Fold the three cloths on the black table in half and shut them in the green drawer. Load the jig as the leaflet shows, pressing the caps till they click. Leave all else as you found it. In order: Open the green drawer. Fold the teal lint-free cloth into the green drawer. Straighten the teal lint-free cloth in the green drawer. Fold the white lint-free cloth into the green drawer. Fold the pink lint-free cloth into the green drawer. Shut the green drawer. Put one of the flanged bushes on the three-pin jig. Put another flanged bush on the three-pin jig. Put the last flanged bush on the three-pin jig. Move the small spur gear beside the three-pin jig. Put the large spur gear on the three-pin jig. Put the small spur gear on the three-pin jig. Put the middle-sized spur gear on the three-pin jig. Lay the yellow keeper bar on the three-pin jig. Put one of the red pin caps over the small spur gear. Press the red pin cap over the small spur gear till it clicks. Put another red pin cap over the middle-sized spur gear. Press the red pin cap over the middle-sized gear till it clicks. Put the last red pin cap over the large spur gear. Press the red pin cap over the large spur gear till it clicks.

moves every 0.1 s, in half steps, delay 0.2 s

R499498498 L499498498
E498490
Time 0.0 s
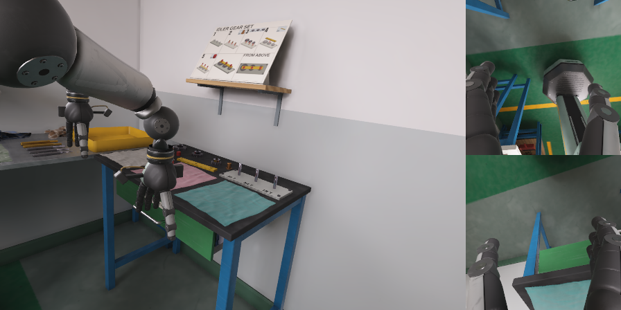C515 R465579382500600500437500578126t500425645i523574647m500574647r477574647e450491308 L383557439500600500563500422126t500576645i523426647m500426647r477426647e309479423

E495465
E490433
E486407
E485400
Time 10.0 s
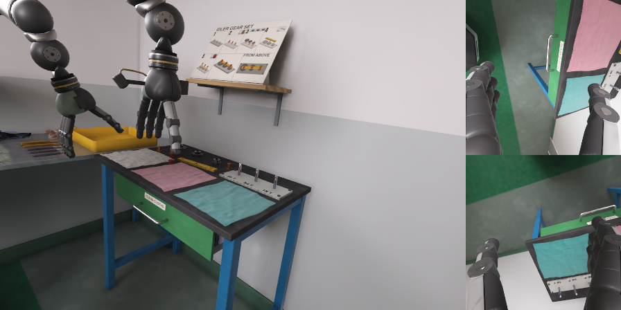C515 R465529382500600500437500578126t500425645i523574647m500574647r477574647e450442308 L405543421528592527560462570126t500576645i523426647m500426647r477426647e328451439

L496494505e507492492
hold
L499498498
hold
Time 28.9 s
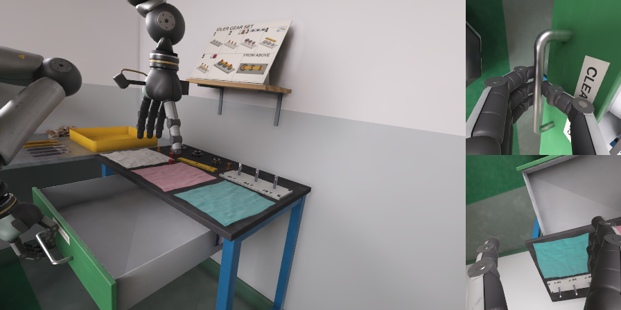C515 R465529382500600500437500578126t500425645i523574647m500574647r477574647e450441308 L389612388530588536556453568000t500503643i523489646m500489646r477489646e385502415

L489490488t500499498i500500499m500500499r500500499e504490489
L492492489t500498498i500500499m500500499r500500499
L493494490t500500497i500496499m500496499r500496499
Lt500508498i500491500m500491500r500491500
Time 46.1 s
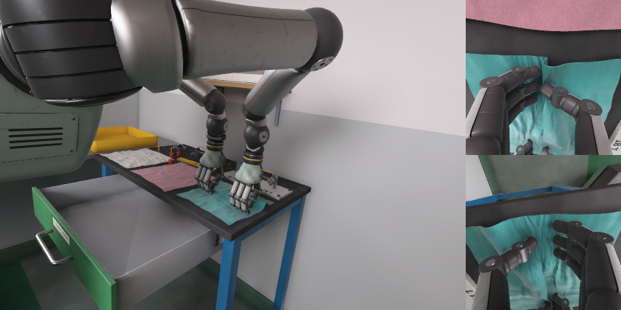C515 R523586425500600500432500427026t500479643i523522645m500522645r477523645e533474362 L490586454499600499568501573002t500507638i523487644m500487644r477486644e426474456

Rt500496501i500510502m500506501 Lt500496499i500504499m500504499r500506499
Ri500509502r500504501 Lt500498500i500503500m500502500r500504499
Rt500499501 Lt500502502i500500501m500500501r500502500
Lt500505503i500498502r500500501
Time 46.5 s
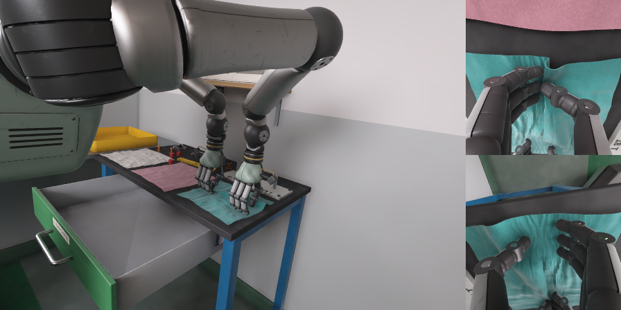C515 R523585425500600500432500427038t500472645i523526647m500528647r477527647e533473362 L490586454499600499568501573000t500505639i523491644m500490644r477489644e426474456

Rm500501501 Lt500506504m500499502r500499502
Lt500506503i500498501
Rt500500499m500499500 Li500498501r500499501
Li500499501
Ri500507501m500499500r500501500 Lt500503502i500499501
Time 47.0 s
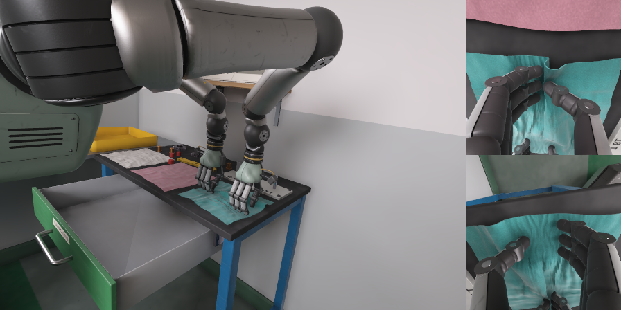C515 R523585425500600500432500427041t500471645i523528647m500529647r477529647e532473362 L490586454499600499568501573002t500510643i523490645m500490646r477490645e426474456

Lm500498501
Rm500498500
Rr500501500 Lr500499501
Rm500498500r500500499 Lm500499501
Ri500506501
R496506498498500501500m500497500r500499500
hold
R498506497
Rt500500501
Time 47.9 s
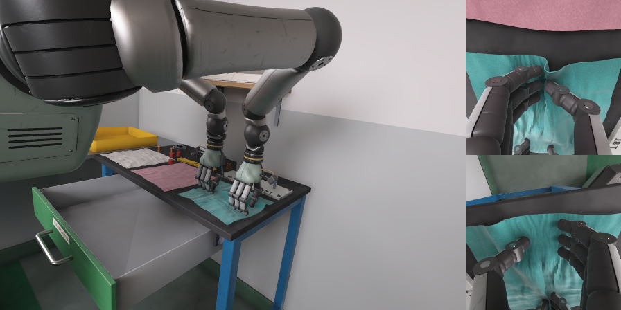C515 R523585425500600499432499427039t500471644i523528647m500528647r477528646e532474362 L490586454499600499568501573003t500511644i523489646m500491646r477490646e426474456

Rt500499501i500505501
Rt500503500i500498500m500496499r500496500
Rt500506499i500496499m500495499r500496499
Rt500518495i500490498m500489498r500491498
Rt500528489i500483496m500486496r500486496
R498506497t500528488i500482495m500486496r500486496
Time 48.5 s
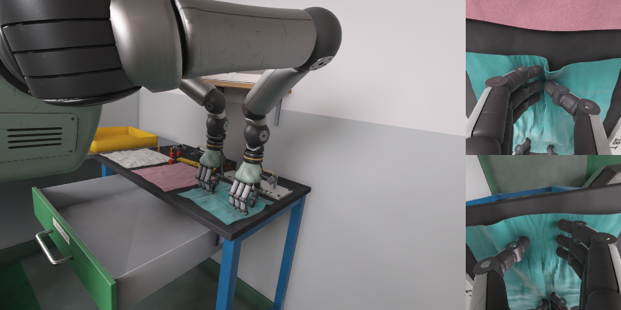C515 R523585425500600499432499427035t500472645i523528647m500525646r477525646e532474362 L490586454499600499568501573003t500511644i523489646m500491646r477490646e426474456

Rt500519492i500482496m500489497r500488497
R498502501t500508498m500493499
R498502501t500498504i500496501m500497501r500498501
R497504500t500494505i500501502m500499501r500501502
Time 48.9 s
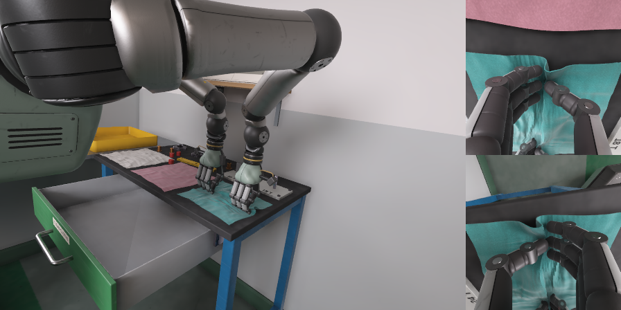C515 R523586425500600499432499427000t500498635i523511642m500511643r477510642e532474362 L490586454499600499568501573003t500511644i523489646m500491646r477490646e426474456

Rt500493506i500503503m500500502r500503503
Rt500493505
Rt500493503i500504502m500501502r500504502
Rt500494503i500505502m500502502r500504502
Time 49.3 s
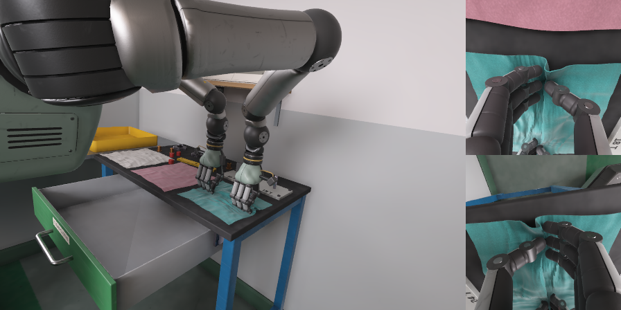C515 R523586425500600499432499427000t500493640i523508643m500511644r477509644e532474362 L490586454499600499568501573003t500511644i523489646m500491646r477490646e426474456

Rt500492503i500507502m500504502r500506502
R497506500t500490503i500508502m500507502r500508502
Rt500489503i500508502r500508502
R497506500t500488504i500509503m500508503r500509503
Rt500490504i500507503m500506503r500507503
R498506497498500501500t500490504m500506503
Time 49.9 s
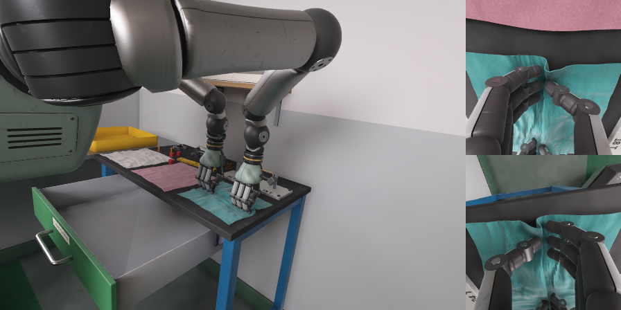C515 R523586425500600499432499427006t500489642i523512644m500512645r477512645e532474362 L490586454499600499568501573003t500511644i523489646m500491646r477490646e426474456

Ri500506502r500506502
R498506497t500499502i500500501m500499501r500499501
Rt500502502i500497501m500497501r500497501
Rm500496501
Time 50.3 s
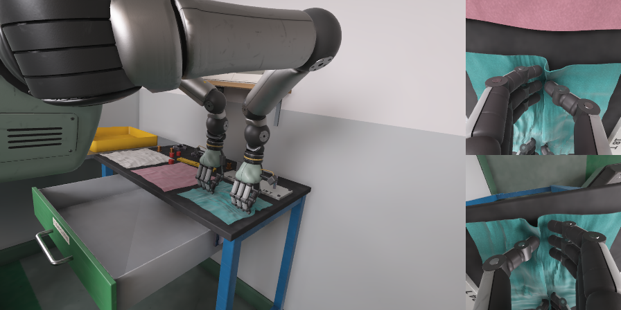C515 R523586425499600499432499427012t500485644i523515646m500514646r477515646e532474362 L490586454499600499568501573003t500511644i523489646m500491646r477490646e426474456

Rt500503501i500496500m500495500r500495500
R498508497t500501500i500494500m500494500r500494500
R498506497m500498499r500494500
Ri500495500r500494500
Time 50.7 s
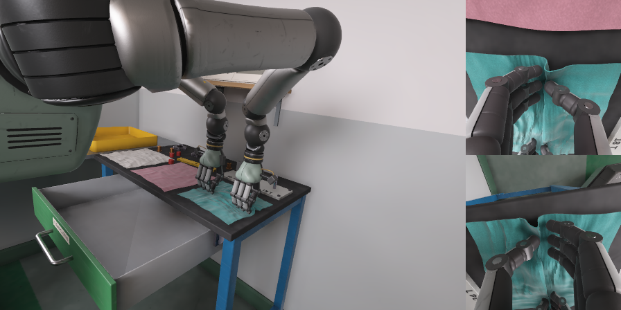C515 R523585425499600499432499427010t500486645i523513647m500513648r477512647e532474362 L490586454499600499568501573003t500511644i523489646m500491646r477490646e426474456

Ri500494500r500494500
Ri500494500r500494500
Ri500494499r500493499
R500506500t500507498i500496498m500497499r500495498
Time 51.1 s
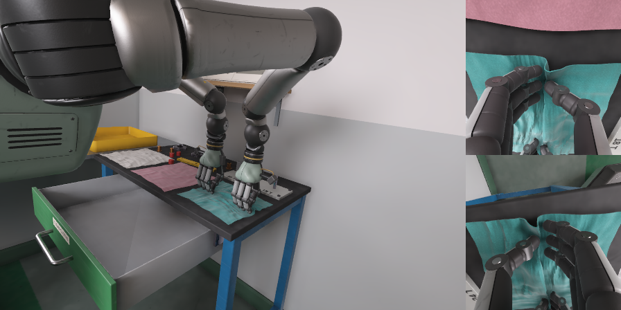C515 R522585425499600499432499427008t500486645i523508647m500511647r477506647e532474362 L490586454499600499568501573003t500511644i523489646m500491646r477490646e426474456

Rt500517492i500491495m500491496r500490494
Rt500526486i500486493m500485494r500485492
Rt500524485i500487493m500486494r500486492
Rt500520488i500491496r500491496
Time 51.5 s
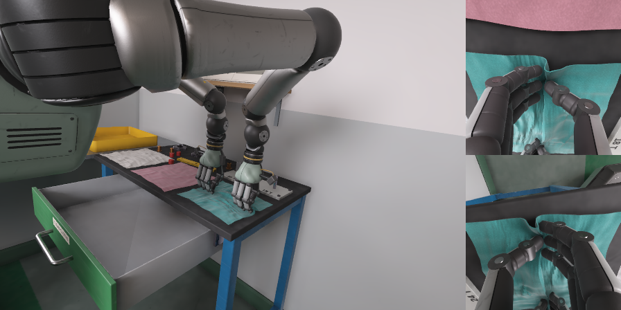C515 R522586424499600499432498427000t500494642i523501645m500508645r477500645e532474362 L490586454499600499568501573003t500511644i523489646m500491646r477490646e426474456

R499504498
Rm500485494
Rt500514491i500498500r500498499
Rt500514491
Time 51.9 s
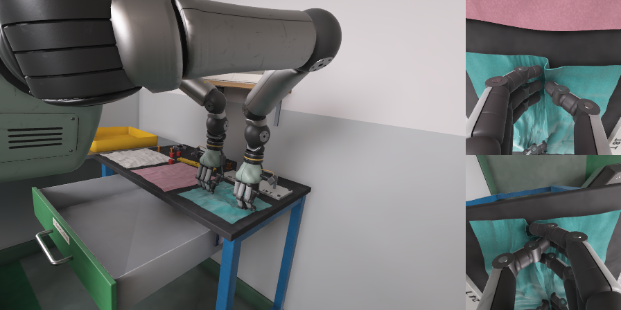C515 R523586425499600499432499427000t500500639i523492640m500510646r477490640e532474362 L490586454499600499568501573003t500511644i523489646m500491646r477490646e426474456

R496506498
Rm500483494r500498500
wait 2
Rt500515491r500499499 Lt500499500i500501500m500501500r500501500
Lt500491496i500506498m500505498r500505498
Lt500482491i500511496m500510496r500511496
Ri500498499m500482493 L499504498t500476486i500514494m500513494r500514494
Rr500499500 L499504498i500511495m500512494r500513495
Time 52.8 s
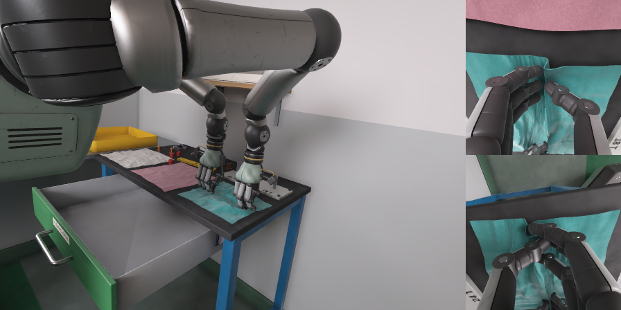C515 R523586425499600499432499427000t500501639i523491641m500510646r477488640e532474363 L490586454499600499568501573001t500510643i523490646m500491646r477490646e426474456

Lt500483490i500507497m500514494
L496506498
Li500502500m500516494
L495504496
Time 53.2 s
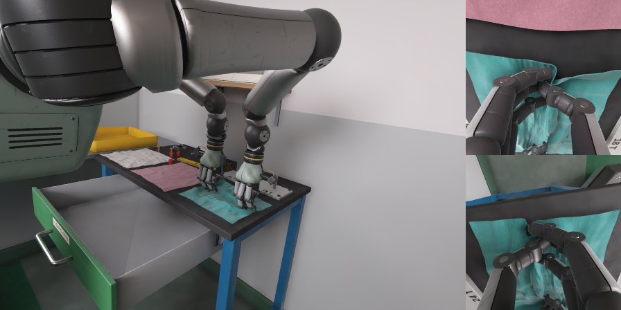C515 R523586425499600499432499427000t500501640i523490640m500510646r477487640e532474363 L491586455499600499568501573000t500501639i523503641m500491646r477503641e427474456

Li500501500
L495506496m500517493r500501500
Lt500485490
Li500501500
hold
Lr500501500
hold
R496502495 L495500496i500501499
R496496495 L495494496
R495486496 L496486498m500518493
